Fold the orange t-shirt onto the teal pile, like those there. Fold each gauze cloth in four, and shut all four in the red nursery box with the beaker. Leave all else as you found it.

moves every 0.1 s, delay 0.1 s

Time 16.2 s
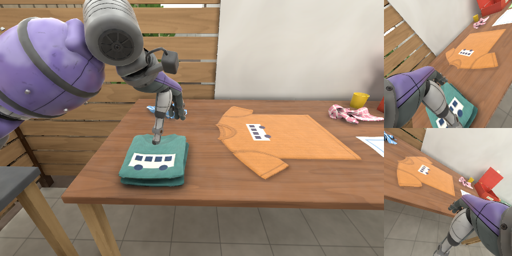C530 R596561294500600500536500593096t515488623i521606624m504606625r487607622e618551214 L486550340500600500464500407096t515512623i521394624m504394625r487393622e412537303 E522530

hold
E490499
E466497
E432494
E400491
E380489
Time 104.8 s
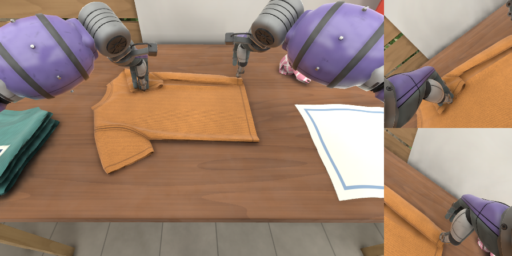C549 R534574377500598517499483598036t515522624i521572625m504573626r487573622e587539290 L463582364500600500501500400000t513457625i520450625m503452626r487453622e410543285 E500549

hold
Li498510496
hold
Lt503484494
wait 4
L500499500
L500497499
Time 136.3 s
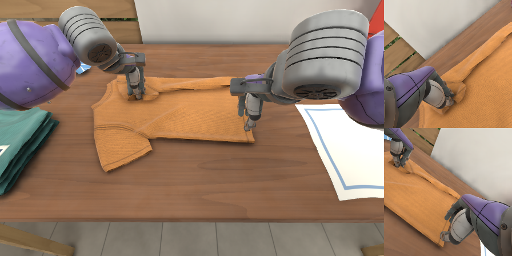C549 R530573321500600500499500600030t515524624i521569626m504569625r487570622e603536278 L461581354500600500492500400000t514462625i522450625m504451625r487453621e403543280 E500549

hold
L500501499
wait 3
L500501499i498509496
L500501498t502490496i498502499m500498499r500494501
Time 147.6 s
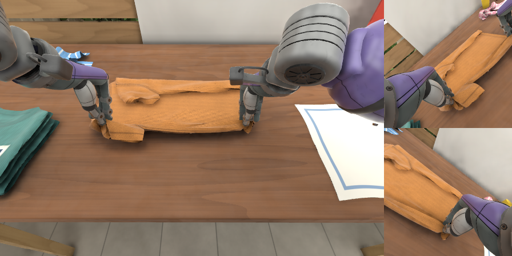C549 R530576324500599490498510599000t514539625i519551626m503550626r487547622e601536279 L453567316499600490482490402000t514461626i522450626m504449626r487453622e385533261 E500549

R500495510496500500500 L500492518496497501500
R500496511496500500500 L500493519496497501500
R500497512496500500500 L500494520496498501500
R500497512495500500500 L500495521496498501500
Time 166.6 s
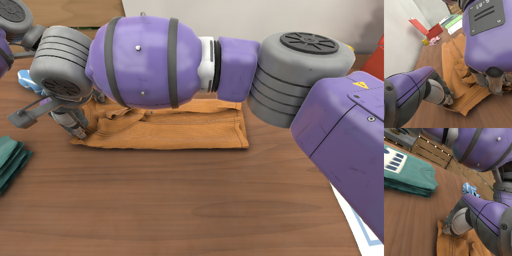C549 R434578315499600500414499552000t513537626i519550625m503550626r487547622e530532298 L436579347499600500402499481000t513460626i522450626m504450627r487453622e398542275 E500549

R507479500500500502500e511484502 L507478500500500502500e502487504
R509479500500500502500e512479502 L508479500500500502500e503488505
R510479500500500502500e513481502 L511480500500500503500
R512480500499501502500 L513480500
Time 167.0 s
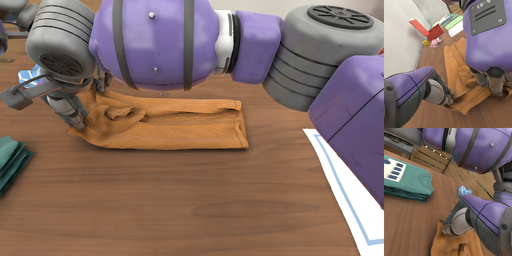C549 R437570315496600500415496552000t513537626i519550625m503550626r487547622e535526299 L439570347496600500402496481000t513460626i522450626m504450627r487453622e398538277 E500549

R514481500499502502500 L514481500500500502500
R516481500499503502500 L515481500500500503500
R516482500 L516482500500500503500
R517484500500502501500 L518484500500500502500
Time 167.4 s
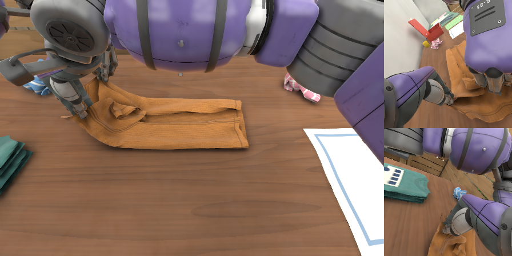C549 R443561315493600500416494554000t513537626i519550625m503550626r487547622e541521300 L445562347491600500402492481000t513460626i522450626m504450627r487453622e401534280 E500549

R517486501500502502500 L517486500499500502500
R518486501500502502500 L518487500500500503500
R518487500499502502500 L518487500500500503500
R519488500499502502500 L519488500500500502500
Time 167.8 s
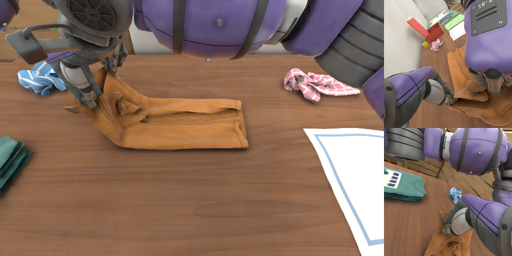C549 R450555315490600500418492557000t513537626i519550625m503550626r487547622e549519300 L452556347488599500403488481000t513460626i522450626m504450627r487453622e405530283 E500549

R520489500500502502500 L520488500500500502500
R521490500500502502500 L522490500500500503500
R522490500500502503500 L522490500500500503500e513489508
R523491500499502503500 L523491500500500502500
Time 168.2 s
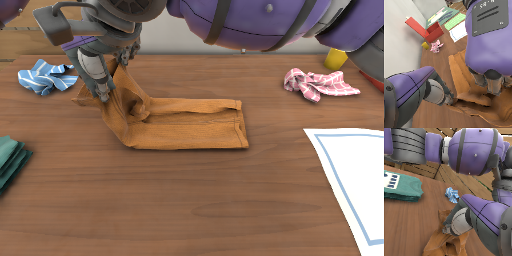C549 R458551315487599500420489559000t513537626i519550625m503550626r487547622e558518299 L461551347484599500403484481000t513460626i522450626m504450627r487453622e410527287 E500549

R523492500499502502500 L523491500500500502500
R518495500499501502500 L518495500500500502500
R513497500500501501500 L513496501
R506499500 L506499501
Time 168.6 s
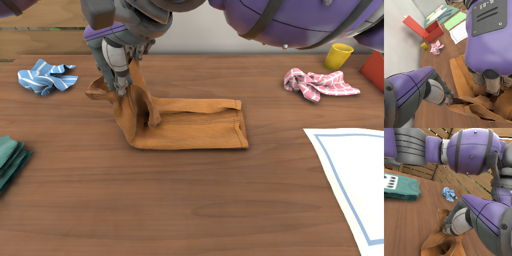C549 R466548316483599499422487561000t513537626i519550625m503550626r487547622e567518297 L469548347481598500404481481000t513460626i522450626m504450627r487453622e416524290 E500549

L502499500
hold
R500500500
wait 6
R505500500500501501500 L504501500500500501500
R510500500500501502500 L510501500500500502500
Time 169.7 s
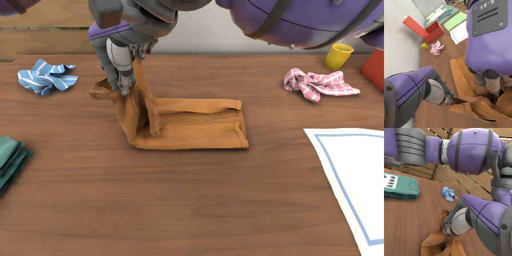C549 R467548316483599500422487561000t513537626i519550625m503550626r487547622e569518297 L470547347481598500404482481000t513460626i522450626m504450627r487453622e417523291 E500549

R518501500500502503500 L518501500500500502500
R523502501499502503500 L522501500500500503500
R525502500499502503500 L524502500500500503500
R524503500499502503500 L524503500500500503500
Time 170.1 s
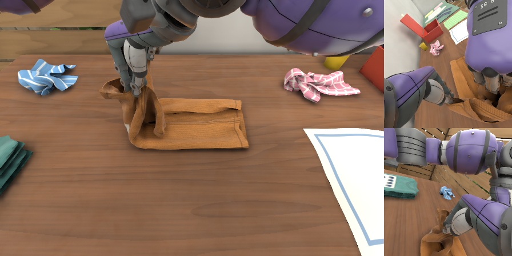C549 R473548316480598500424485563000t513537626i519550625m503550626r487547622e576520295 L475548347479598499404479481000t513460626i522450626m504450627r487453622e421523293 E500549

R524504500499503503500 L523504500500500503500
R523504500 L523504500500500503500
R523504500499502502500e524504486 L524504500501500503500e517495505
R523505500499502503500e524504485 L523505500501500503500e517495504
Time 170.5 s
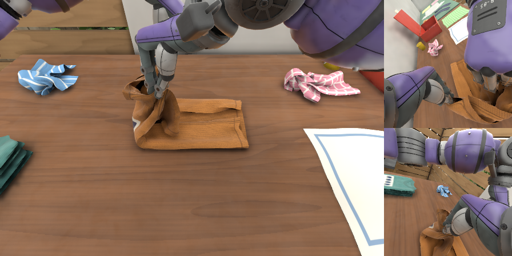C549 R484549316476597499427482566000t513537626i519550625m503550626r487547622e587523290 L486549347474597499405474481000t513460626i522450626m504450627r487453622e429522295 E500549

R523507500 L522507500500500502500
R522509500500502502500 L522509500500500502500
R522511500500502502500 L522511501500500503500
R522513500499502502500 L522512500500500503500
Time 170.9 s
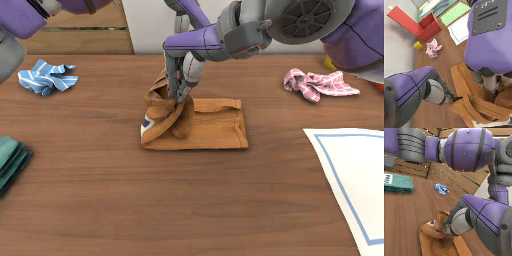C549 R493552316472596500430480568000t513537626i519550625m503550626r487547622e596526284 L495552348470595499406471481000t513460626i522450626m504450627r487453622e436521297 E500549

R521514500499501502500 L521514500500500502500
R520514501499501502500 L520515500500500502500
R520515501500501502500 L520516500500500503500
R519515500500502502500 L520515500501500503500
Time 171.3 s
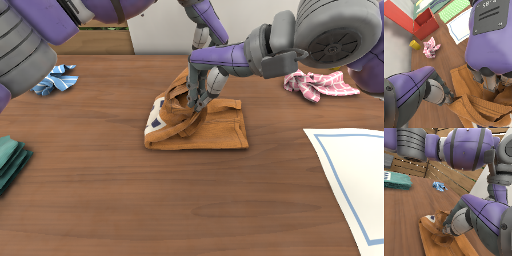C549 R501557316470595499431479570000t513537626i519550625m503550626r487547622e604530277 L503557348467594499407468481000t513460626i522449626m504450627r487453622e445523299 E500549

R518515500499502502500 L519515500501500503500
R518516500499501502500 L518516500500500503500
R518517500499501502500 L517517500
R517518500500501502500 L517517500500500502500
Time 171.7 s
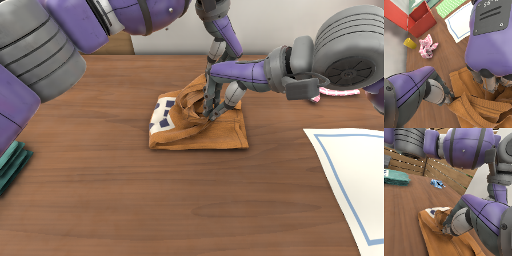C549 R509564316466594499434477571000t513537626i519550625m503550626r487547622e610534270 L511564348462593499409463481000t513460626i522449626m504450627r487453622e453525299 E500549

R516519500500501502500 L516518500500500503500e520501499
R515519500499501502500 L516518500500501503500e519499498
R512515500499501502500 L512514500501500502500e514500499
R508510500500501501500 L508510500501500501500e510500500
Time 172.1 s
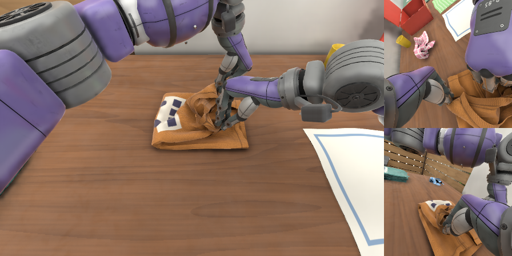C549 R516572316464593499436476573000t513537626i519550625m503550626r487547622e615537263 L518572348459591499411459481000t513460626i522449626m504450627r487453622e461526299 E500549

R504505500 L503506500e504499500
R501502500
hold
L500500500
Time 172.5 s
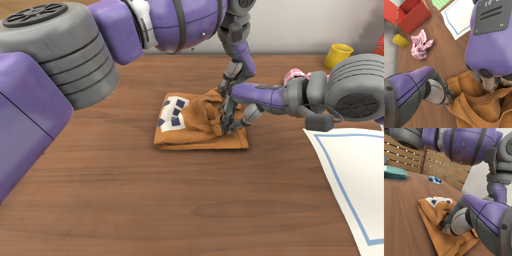C549 R518575317463593500437475573000t513537626i519550625m503550626r487547622e616537261 L520575348458591500411459481000t513460626i522449626m504450627r487453622e463526298 E500549

hold
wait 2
R501501499 L502501500
R503502498499501500500 L503501501499500499500
R505503497499502500500 L505502501
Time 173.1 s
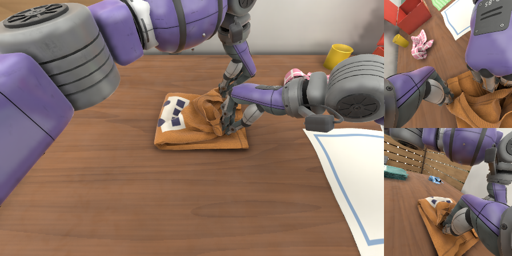C549 R518575316463593499437475573000t513537626i519550625m503550626r487547622e616537261 L521575348458591500411459481000t513460626i522449626m504450627r487453622e464526298 E500549

R507504497499503499500 L505503501500500498500
R507504496499503499500 L506504501501500497500
R507504496499503499500 L506504501
R507504496499503499500 L507504501500500498500
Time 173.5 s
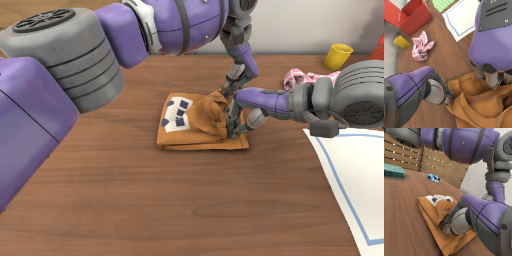C549 R521576315464593499439477576000t513537626i519550625m503550626r487547622e617537258 L523576349461592500410462481000t513460626i522449626m504450627r487453622e465527298 E500549

R508505496499503499500 L507504501500500497500
R507505497499502499500 L506504501500500497500
R507504497499502499500 L506504501500500498500
R506503497499502499500 L506503501500500498500
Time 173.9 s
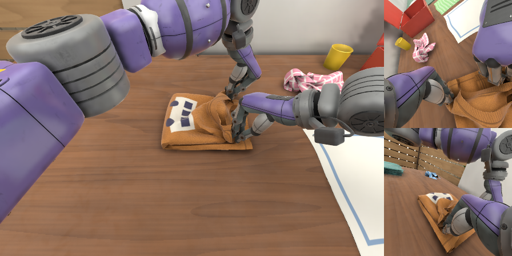C549 R524578314465594500442479579000t513537626i519550625m503550626r487547622e619537255 L526578349464593499408465481000t513460626i522449626m504450627r487453622e466528298 E500549

R504502497499502499500 L504502501
hold
R501501500
hold
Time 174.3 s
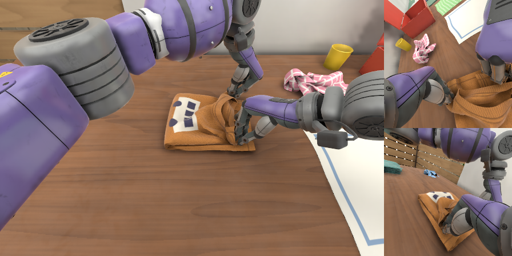C549 R526579313466594499443480580000t513537626i519550625m503550626r487547622e620537254 L527579349466594499408466481000t513460626i522449626m504450627r487453622e468529298 E500549

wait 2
Rt504523492 L501500500500500499500t504476492
R502499500500501500500t503514495i501496498m501501499r499506500 L502499500t503486495i499506497m500501497r499494501
R503499499t502498498i502510501m500512500r500514501 L502499500500500499500t502504498i500489501m500487500r499485501
R503499499500501500500t502486499i502518500m500518500r499522500 L502499500500500499500t502517499i499481500m500481499r500478500
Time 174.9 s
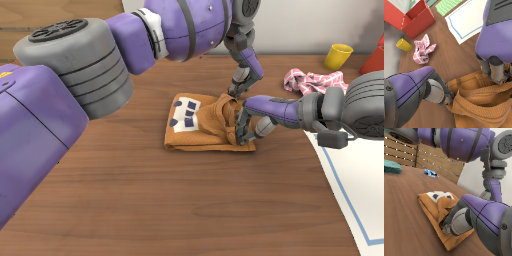C549 R526579313466594499444480580000t513537626i519550625m504550626r487548622e620537253 L527579349466594499408467481000t513460626i522449626m504450627r487452622e468529298 E500549

R502499500499501500500t502483499i501521500m500515499r500515500 L502499500t503519498i499480500m500484499r500481500
R502499500i500516499m500512500r501509499 L502500500500500499500i499485499m500488499r501489499
R502499500500501500500t500494500i500507500r501505499 L502499500t500507499i500494499m500495499r501495499
R502499499500501500500 L502499500500500499500t499502500
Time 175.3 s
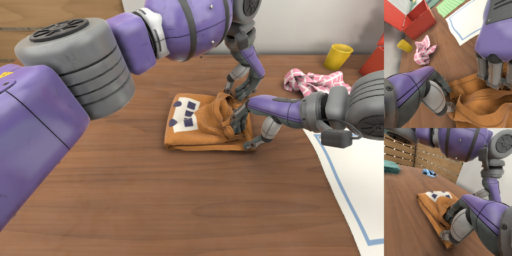C549 R527579313466594499445481581030t515523624i521570626m504568625r487568622e620536253 L528578349467595499407468481031t516476624i521430626m504431625r487430622e468529298 E500549

R502499500r500503500 L502499500500500499500
R503498500499501500500 L502500500500500499500e499497500
Rt500501500 L502500500500500499500e499495500
R503499499500501500500 L502499500500500499500t500499500r500502500e498495499
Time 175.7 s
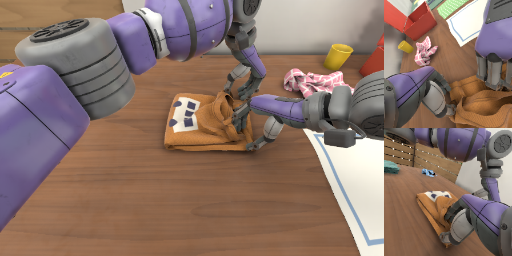C549 R528578312466594499446481582035t515522624i521571626m504571625r487572622e621536252 L529578349469595499407469481035t515478624i521428625m504429625r488428621e468529298 E500549

R502499499500501500500 L502499500500500498500t501494500i500502500m500501500r500505500
R502499499 Lt501490499i500504500m500502500
R501499500 L500500500t500501500i500500501m500500501r500498500
Li500499500
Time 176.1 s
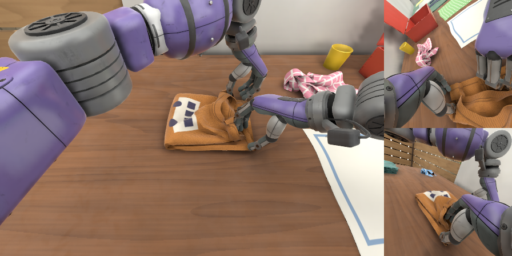C549 R529578312466594499447481583034t515522624i521571626m504572625r487572622e621536251 L530578349471596499406471481029t515474624i521430625m504429625r488432621e467528298 E500549

Li500498500
L500500500
hold
hold
R501499500500501500500 L501498500500500499500
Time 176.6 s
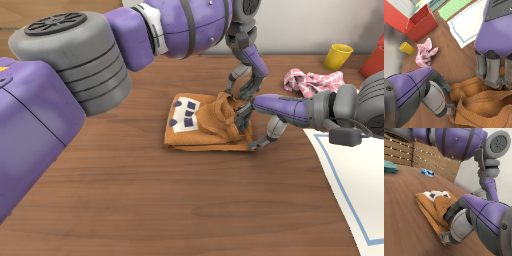C549 R529578312466594499447481583034t515522624i521571626m504572625r487572622e621536251 L530578349471596499406471481034t515478624i521429625m504429626r488428621e467528298 E500549

R502496500499502499500 L501495500500500497500
R504492499499503498500 L502490500500500495500
R506488499499504496500 L502486500500500493500
R507487499498505495500 L502484500500500493500
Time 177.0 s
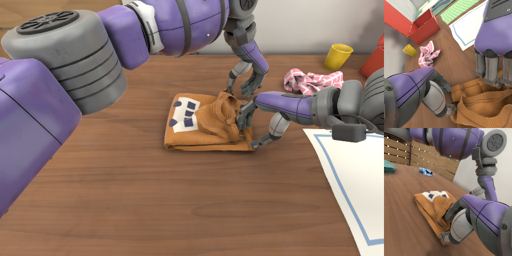C549 R530575312468595500449483585034t515522624i521571626m504572625r487572622e621535250 L531575349476597500405476481034t515478624i521429625m504429626r488428621e466527298 E500549

R507486499498506495500 L500484500500500493500e487491502
R507486499498507495500 L499484500500500493500e486490502
R507486499498507494500 L498484500500500493500e485493501
R507486499499507493500 L497485499500500493500
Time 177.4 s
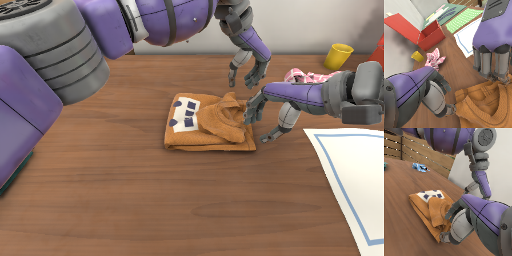C549 R534569312475597500456489589034t515522624i521571626m504572625r487572622e621532251 L531568349486599500403486481034t515478624i521429625m504429626r488428621e460524299 E500549

R506486498499507493500e498491507 L496485499500500493500
R506485498498508493500e497489509 L494486498500500493500
R507485498498509492500 L493486498500500494500
R506487499499508493500 L493489498500500495500
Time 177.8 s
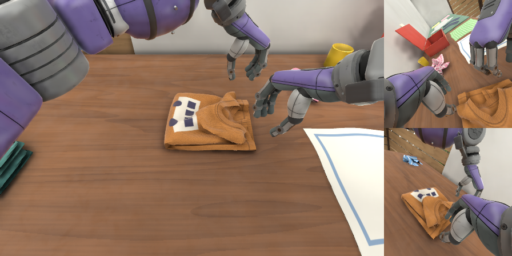C549 R537564311483599500464494593034t515522624i521571626m504572625r487572622e620529254 L530562349494600500402495481034t515478624i521429625m504429626r488428621e454523299 E500549

R504491499499506495500 L495492498499500496500
R502495500500503497500
L499499500
R500500500 L500500500
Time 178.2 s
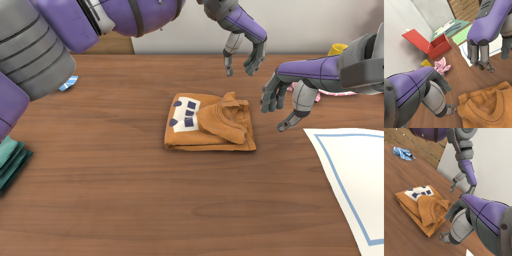C549 R539560311491600500473497596034t515522624i521571626m504572625r487572622e619526257 L528559348500600500402500481034t515478624i521429625m504429626r488428621e449524299 E500549

hold
Rt500499500i500501500r500501500 Lt500501500i500499500m500498499r500499500
R497502500499502499500t500498500i500502500m500502500r500502500 L500502500t500502500i500498500r500498500
R493505500499506499500 L500505499500501500500m500498500
R487508500499511498500 L499509498500503500500
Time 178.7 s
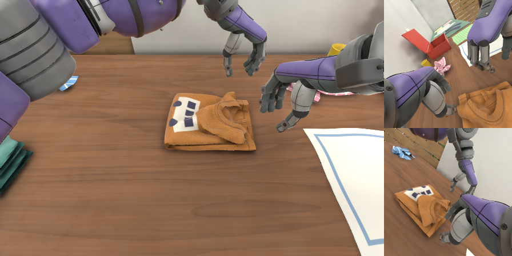C549 R538560311492600500473498596035t515522624i521572626m504572625r487573622e618526258 L528559348500600500402500481036t515478624i521428625m504428625r488427621e449524299 E500549

R483511501499514497500 L498513498500504500500
R481513501499516496500 L498515498500504500500
R481513501500516496500 L498515498500503500500
R483512500500514497500 L498513497500503500500
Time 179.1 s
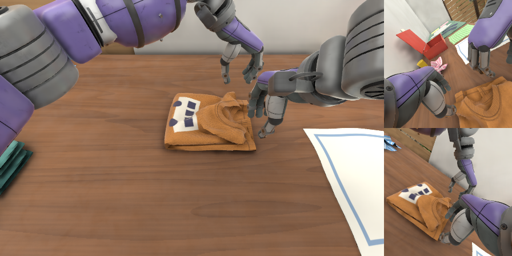C549 R531565311496600500495500600038t515521624i521573626m504573625r487574622e610527270 L527565347500600500401500486038t515480624i521427625m504427625r488426621e449527299 E500549

R486512500500511497500 L498513498500502500500
R490512500500509498500 L499512499500502500500
R493511501500507499500 L500513499
R495511500500504499500 L500512500
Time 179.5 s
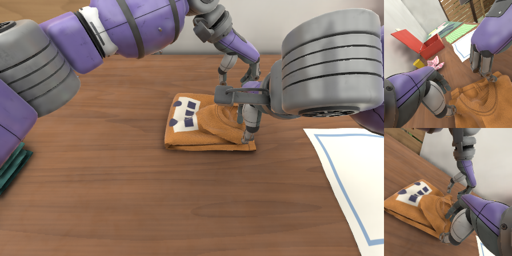C549 R526569311499600500509500600038t515521624i521573626m504573625r487574622e600529281 L527569346500600500401500489038t515480624i521427625m504427625r488426621e448530299 E500549

R497511500500502499500 L500511500
R498510500500502500500 L500511500e498502499
R499510500 L500511500
R499510500500501500500 L500510500
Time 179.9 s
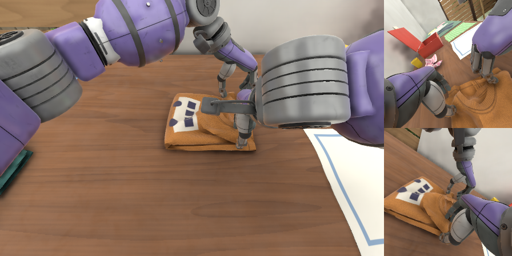C549 R525575311500600500514500599038t515521624i521573626m504573625r487574622e597531283 L527575346500600500401500490038t515480624i521427625m504427625r488426621e447533299 E500549

R499510500 L500510500
R499509500 L500509500
R499509500500501500500 L500509500
R500507500 L500507500
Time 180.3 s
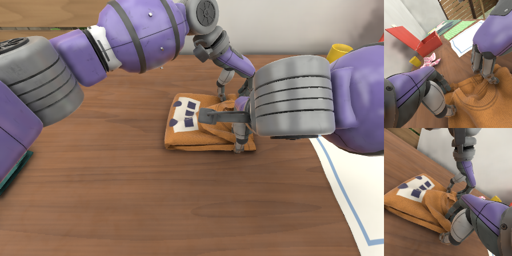C549 R524579311500600500515500599038t515521624i521573626m504573625r487574622e597534284 L527579346500600500401500490038t515480624i521427625m504427625r488426621e447535299 E500549

R500505500 L500505500
R500503500 L500503500
hold
hold
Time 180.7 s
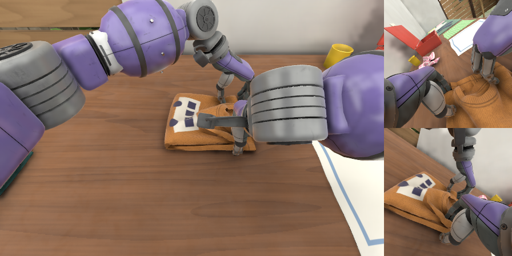C549 R524581311500600500516500599038t515521624i521573626m504573625r487574622e596535284 L527581346500600500401500490038t515480624i521427625m504427625r488426621e447536299 E500549

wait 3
Rt500502500i500498500m500499500r500499500 Lt501500501i500501500m500502500r500501500
Rt500506500i500494500m500495500r500495500 Lt500496501i500505500m500505500r500504500
Lt500495500m500505500
Rt500505500i500494500m500495500r500495500 Lt500494500i500505500m500505500r500504500
Rt500504500i500494500m500495500r500495500 Lt500494500i500505500m500505500r500504500
